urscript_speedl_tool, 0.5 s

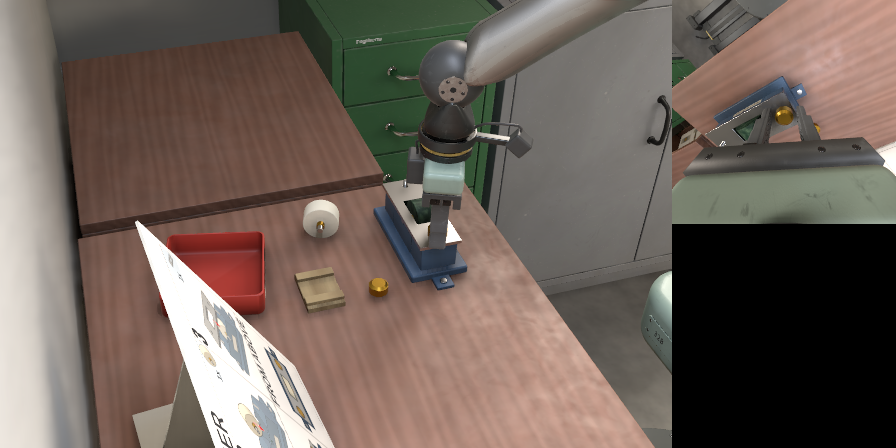R 132 705 896, 0 100 0, -14 0 -99, 35. Camera 774, 0 61 79, 100 0 0

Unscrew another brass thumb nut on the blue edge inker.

speedl(in_tool([0.000, -0.001, 0.000, 0.01, 0.00, 1.96]), a=5)
rq_move(173)
